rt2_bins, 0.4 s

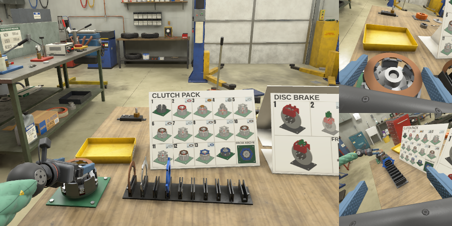R 702 -168 1122, 39 89 -22, 90 -42 -14, 110. L 827 679 906, 91 -26 -33, -29 -96 -3, 99. Base. Camera 61 390 1359, 94 -2 -35, -2 -100 -1

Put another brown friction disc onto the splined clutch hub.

0 128 128 128 128 128 128 0 128 129 118 121 125 132 48 128 128 128
